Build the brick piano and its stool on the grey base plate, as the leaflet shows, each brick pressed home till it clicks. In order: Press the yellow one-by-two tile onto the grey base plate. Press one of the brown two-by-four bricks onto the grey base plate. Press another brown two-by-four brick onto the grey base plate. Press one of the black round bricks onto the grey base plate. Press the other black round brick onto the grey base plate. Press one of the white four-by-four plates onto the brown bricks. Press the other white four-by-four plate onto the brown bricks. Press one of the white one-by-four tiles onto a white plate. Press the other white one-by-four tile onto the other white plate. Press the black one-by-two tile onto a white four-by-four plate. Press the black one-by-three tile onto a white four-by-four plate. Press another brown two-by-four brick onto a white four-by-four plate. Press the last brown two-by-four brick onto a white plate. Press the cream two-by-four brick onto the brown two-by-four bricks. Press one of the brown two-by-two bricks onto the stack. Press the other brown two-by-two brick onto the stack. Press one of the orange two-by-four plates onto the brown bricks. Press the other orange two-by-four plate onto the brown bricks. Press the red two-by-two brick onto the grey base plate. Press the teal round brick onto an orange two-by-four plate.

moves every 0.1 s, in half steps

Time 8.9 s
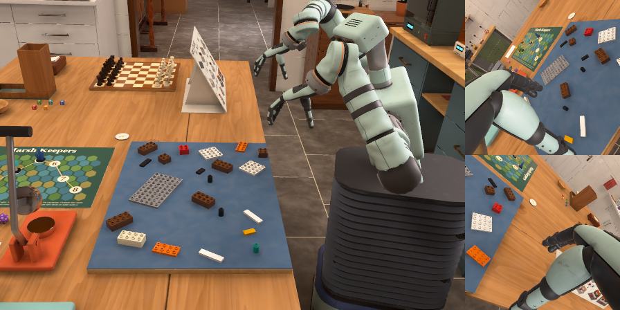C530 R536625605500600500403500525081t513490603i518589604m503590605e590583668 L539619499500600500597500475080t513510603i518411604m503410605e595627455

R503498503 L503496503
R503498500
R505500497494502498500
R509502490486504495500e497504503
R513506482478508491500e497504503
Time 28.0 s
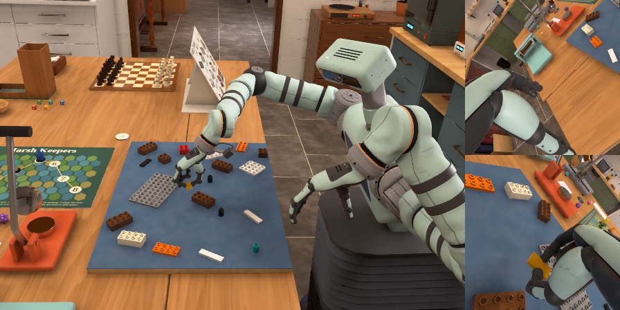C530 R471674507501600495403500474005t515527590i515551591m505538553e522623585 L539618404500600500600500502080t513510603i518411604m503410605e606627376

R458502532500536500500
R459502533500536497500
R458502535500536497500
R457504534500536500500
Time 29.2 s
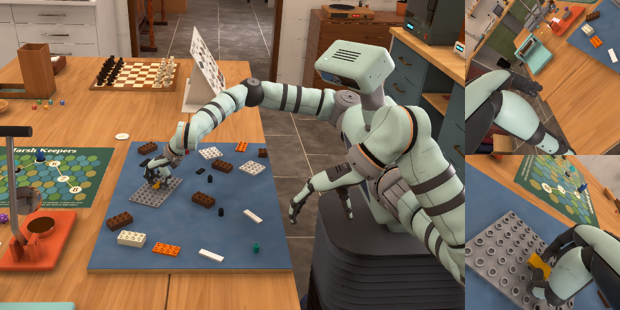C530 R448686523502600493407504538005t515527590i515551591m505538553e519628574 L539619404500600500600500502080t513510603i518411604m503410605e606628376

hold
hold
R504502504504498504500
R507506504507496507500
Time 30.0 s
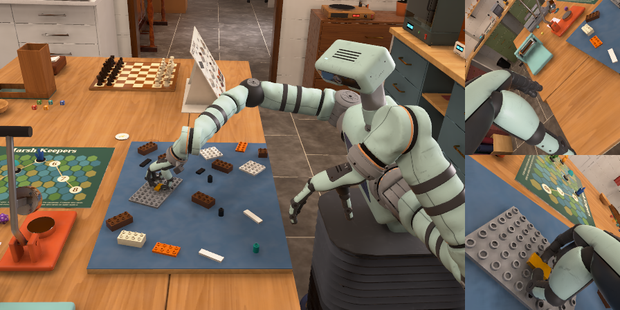C530 R449687524498600498407499536005t515527590i515551591m505538553e519628574 L539619404500600500600500502080t513510603i518411604m503410605e606627376

R503500503
R501500501
R501500501
R503502503
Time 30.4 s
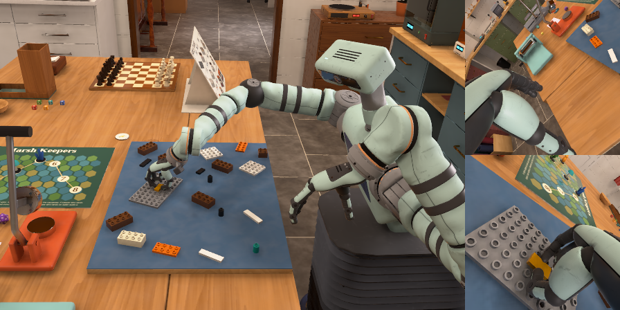C530 R449688524498600498407499536005t515527590i515551591m505538553e519629574 L539618404500600500600500502080t513510603i518411604m503410605e606627376

hold
R501504501
hold
hold
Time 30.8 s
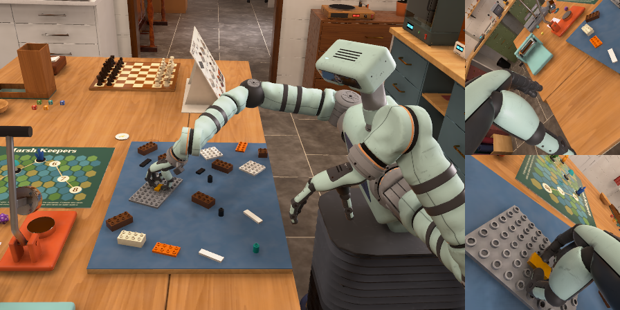C530 R449688524498600498407499536005t514527590i515552591m505538553e519629574 L539618404500600500600500502080t513510603i518411604m503410605e606627376

hold
R501500501t500504499i501496498
R503498503t500501500i500499500
Rt500499500i500501500
R501496501t500498500i500502500
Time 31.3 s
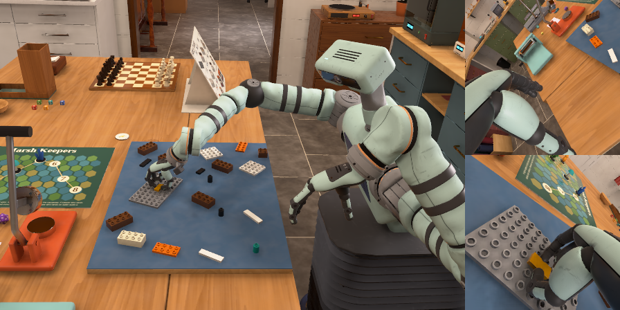C530 R449688524498600498407499536005t514527590i515552591m505538553e519629574 L539619404500600500600500502080t513510603i518411604m503410605e605627376

R503488503t500497501i500503500
R503480503t500497501
R503484503t500498500i500502500m500499502
Rm500499505
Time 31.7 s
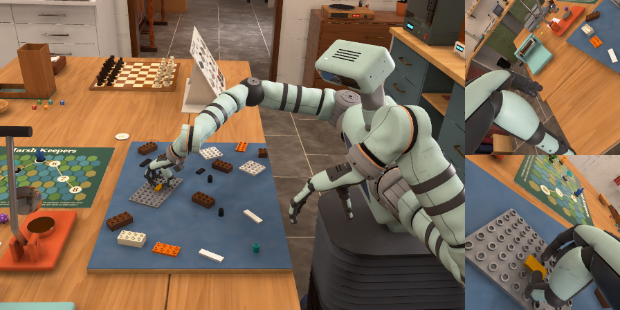C530 R449686524498600498407499536010t514524590i515555591m505537553e519628575 L539618404500600500600500502080t513510603i518411604m503410605e606627376

Rt500499500m500499506
R501496501m500500505
Rt500502500i500497500m500500505
R501496501501500499500t500505500i500495500
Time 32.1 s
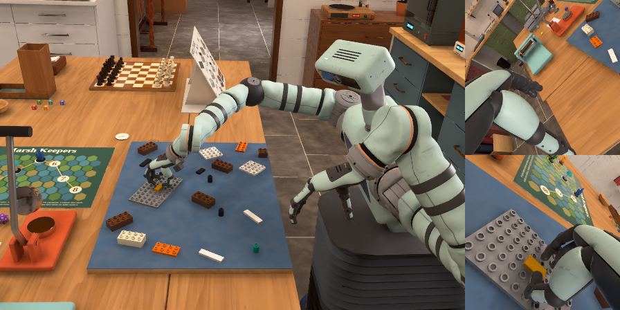C530 R449686524498600498407499536010t514523590i515555591m505537560e519628574 L539619404500600500600500502080t513510603i518411604m503410605e606627376

R501496501503500497500
Ri500495500
R503498503503500500500
R503502503t500501500
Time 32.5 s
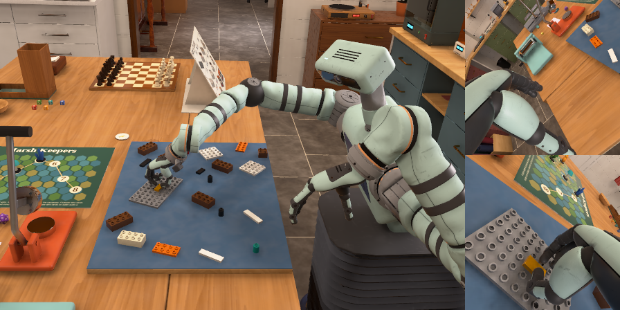C530 R449686524500600500407500536002t514528590i515549592m505536562e519628573 L539619404500600500600500502080t513510603i518411604m503410605e606627376

R503504503t500501500i500499500
R503506503t500502500
R503508503t501502499i501496499
R501512501t501506497i502492496m500500498
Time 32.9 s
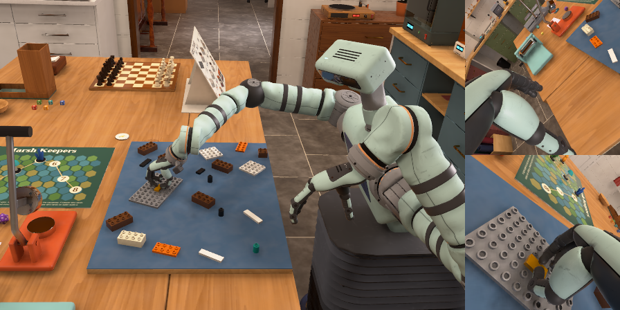C530 R449687524499600500407499536000t515530590i516548591m505536562e519629573 L539618404500600500600500502080t513510603i518411604m503410605e606627376

R501514501t501509495i502489494m500500497
R503514503t501507497i501494497
R503514503t501503499i500499500m500500497
R503516503t500501501i499500502m500500497
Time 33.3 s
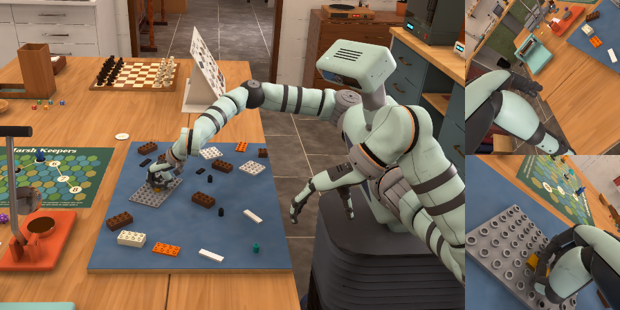C530 R449688524499600500407499536000t515534587i517543588m505536559e519629573 L540618404500600500600500502080t513510603i518411604m503410605e606627376

R502514504t500500501i499501502
R502508504t500499502m500500497
R502502504i499502503
R502496504t500499502m500500498
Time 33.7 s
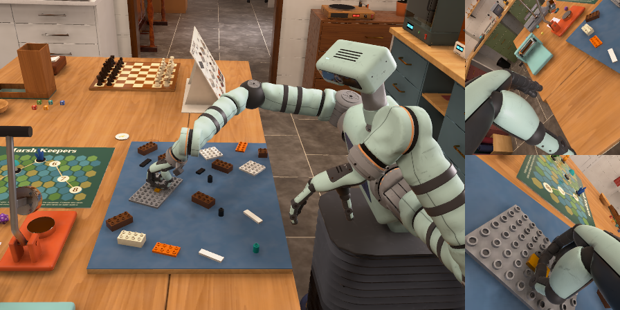C530 R449688524499600500407499536000t515533588i517543588m505537555e519629573 L539619404500600500600500502080t513510603i518411604m503410605e605627376

R502490504t500498502m500501499
R503482503i499503502m500501500
R504474501t500498502i499504502m500500507
R504480501t500499501
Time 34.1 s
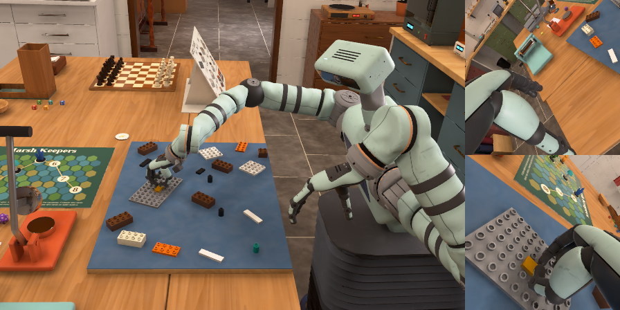C530 R449685524499600500407499536000t515531590i516546591m506537556e519628573 L539618404500600500600500502080t513510603i518411604m503410605e605628376

Rm500500505
hold
Rm500500501
hold
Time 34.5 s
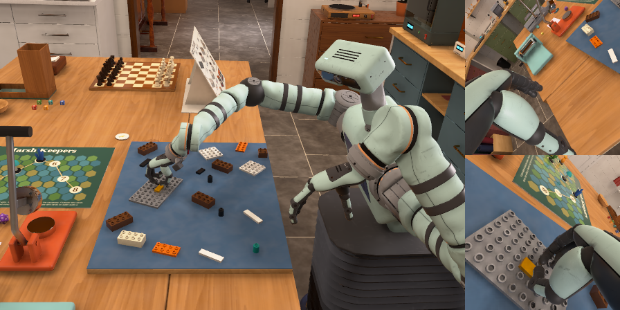C530 R449684524499600500407499536000t515531590i515548592m506537561e519627573 L539618404500600500600500502080t513510603i518411604m503410605e606627376

hold
R503484503
R503476503
R503482503
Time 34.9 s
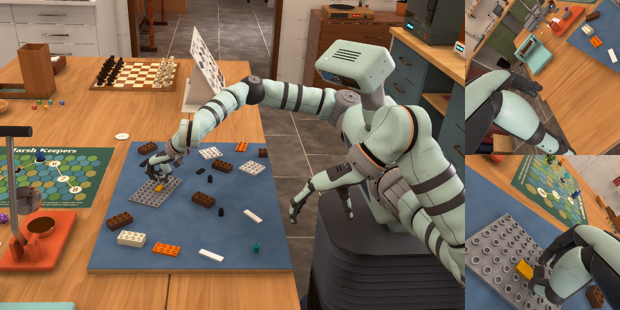C530 R449682524499600500407499536000t515531590i515548592m506537562e519626574 L539618404500600500600500502080t513510603i518411604m503410605e606627376

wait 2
R501498501
hold
Rt500497504i499504505m499500504
Rt500486512i499516512m499504520
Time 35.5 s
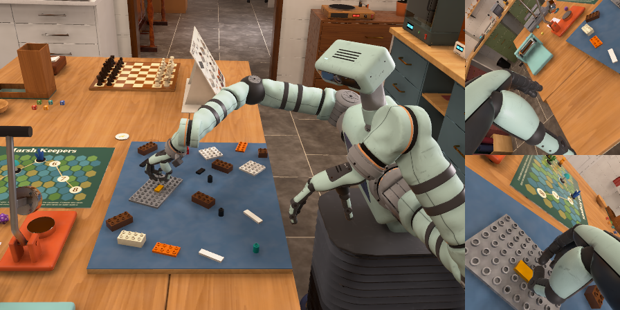C530 R449681524499600500407499536000t515530591i515549593m505536563e519626573 L539618404500600500600500502080t513510603i518411604m503410605e606627376

Rt499472514i500530513m498524537
Rt499466509i505532507m497543538
Rt500473502i505522501m499548523
Rt499485498i505510498m502529506
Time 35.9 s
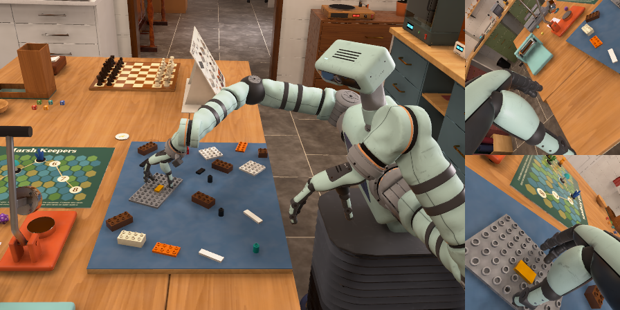C530 R449681524499600500407499536070t514497605i518584606m502574606e519626573 L539618404500600500600500502080t513510603i518411604m503410605e606627376

Rt499493498i502505498m503516499
hold
Rm501504500
R504488504500498500500t500511501i501497500m500492500
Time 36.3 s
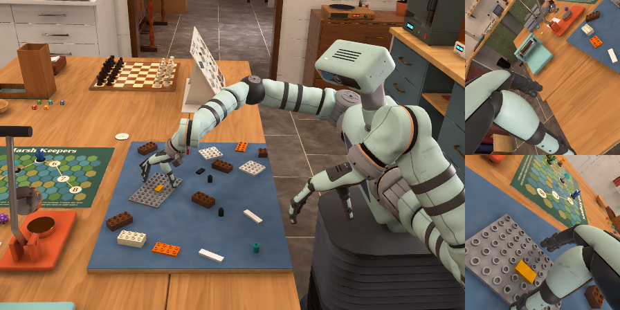C530 R449681524499600500407499536081t513490603i519585606m505589605e519626573 L539618404500600500600500502080t513510603i518411604m503410605e606627376

R507468507500494500500t500517502i501491500m500487501
R519460514500486500500t500516501i500492499m500488500
R534464525499474499500t500512500i500495498m500488500e513474554
R543472530499466499500t500505500i500494499m500490500e518480570
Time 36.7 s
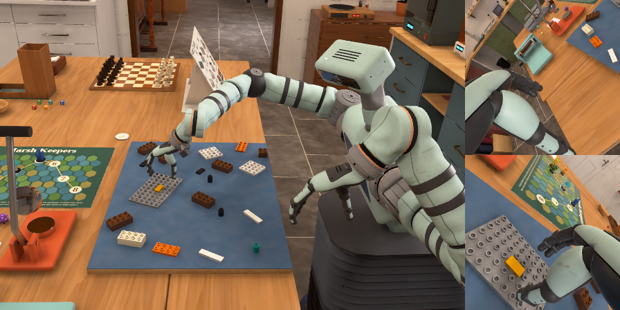C530 R453675527500600500403500525056t513507605i520575605m505575605e521621581 L539619404500600500600500502080t513510603i518411604m503410605e606627376

R546480533500464500500t500504500m500495500
R546486533500464500500i500494500m500496500
R544490534500464497500i500499500m500499500
R546492533500464497500t500510499i500496500m500495499
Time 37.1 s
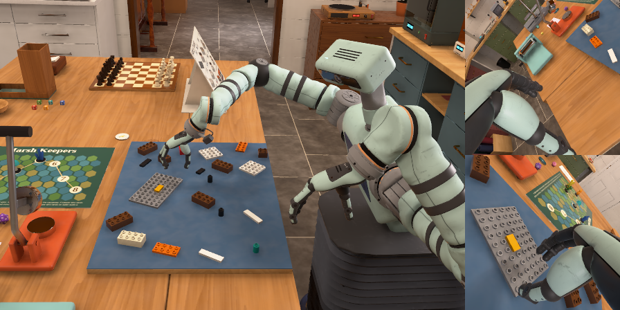C530 R463672534499600500400499497046t513511605i520570605m505569605e527620598 L539619404500600500600500502080t513510603i518411604m503410605e606627376

R546492533499464499500t500501500i500499500m500499500
R547494534499462499500t500498500i500498500
R546496536500462497500
R544498534500464497500
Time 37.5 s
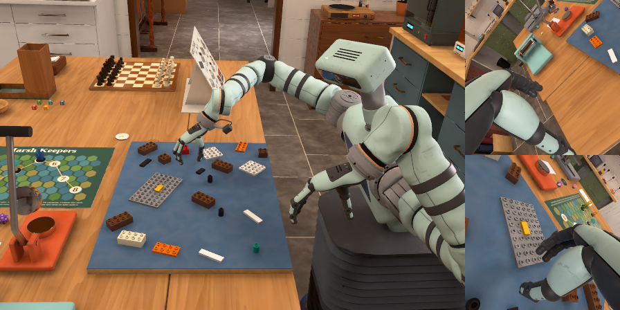C530 R473671541499600500405499469043t513512605i520568605m505567605e534621612 L539618404500600500600500502080t513510603i518411604m503410605e606627376

R546500533499464499500
R546502533500464500500
R546502533501464499500
R546504533500462497500
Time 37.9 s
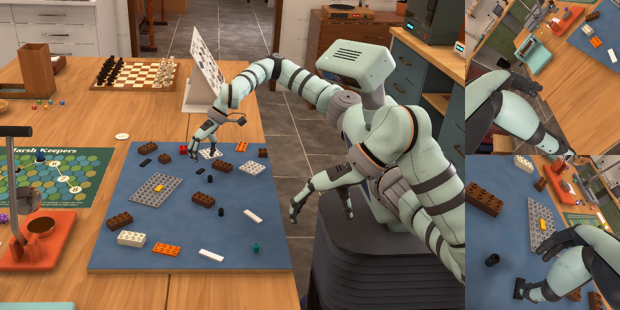C530 R482671548499600500417499444044t513511605i520568605m505567605e543623623 L539618404500600500600500502080t513510603i518411604m503410605e606627376

R546508533499462499500
R544510531499464499500
R544514531500464497500
R538522529500468497500
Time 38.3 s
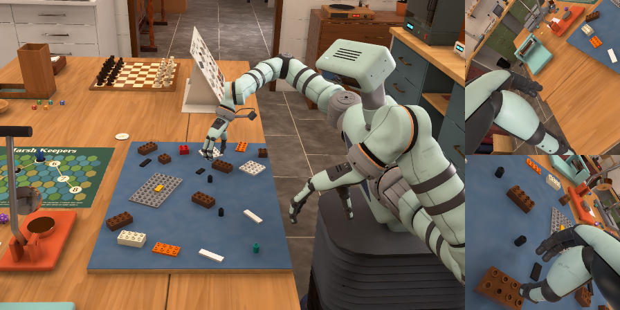C530 R492674554500600500436500423044t513511605i520568605m505567605e552624630 L539618404500600500600500502080t513510603i518411604m503410605e606627376

R530528521499476499500
R518522513500486500500
hold
hold
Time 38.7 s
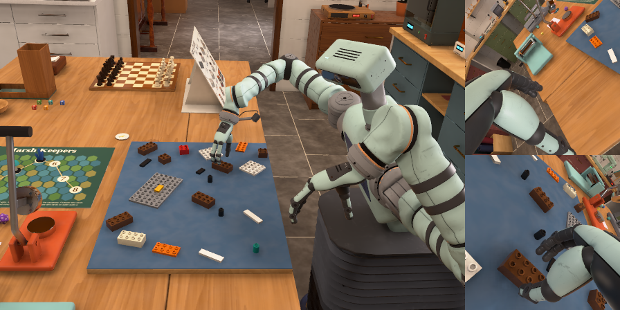C530 R496679557500600500446500416044t513511605i520568605m505567605e556626633 L539618404500600500600500502080t513510603i518411604m503410605e606627376

R503498500
hold
R501504501
R501516499
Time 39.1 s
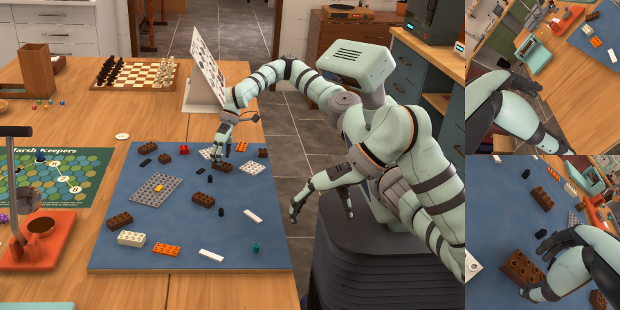C530 R496680557500600500445500416044t513511605i520568605m505567605e555626633 L539618404500600500600500502080t513510603i518411604m503410605e606627376

R501524499
R503524500
R503516500
hold
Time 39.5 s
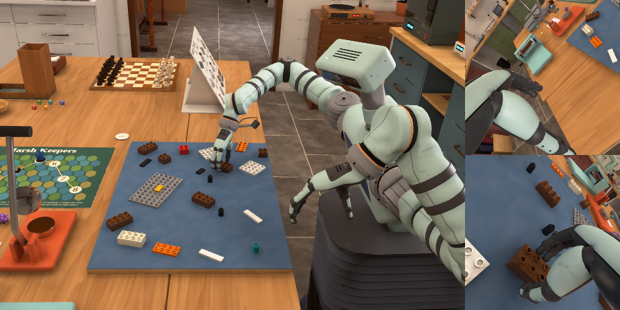C530 R496685557500600500445500416044t513511605i520568605m505567605e555628632 L539618404500600500600500502080t513510603i518411604m503410605e606627376

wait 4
R500498500
hold
hold
hold
Rt500505500i500495500m500495500
